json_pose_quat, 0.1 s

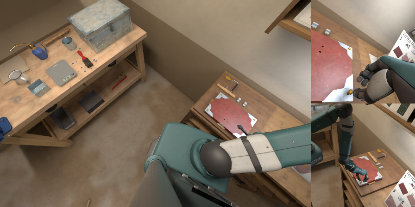R 303 -299 97, 3 -4 -100, 61 -79 5, 16, tips 16 32 124, 24 62 125, 6 63 125. Camera -9 196 907, 33 15 -93, 41 -91 0
{"arm": {"position": [0.303, -0.299, 0.097], "rotation": [0.024, 0.947, 0.320, 0.005], "gripper": 0.016, "thumb": [0.016, 0.032, 0.124], "index": [0.024, 0.062, 0.125], "middle": [0.006, 0.063, 0.125]}}

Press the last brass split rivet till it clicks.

{"arm": {"position": [0.310, -0.301, 0.088]}}
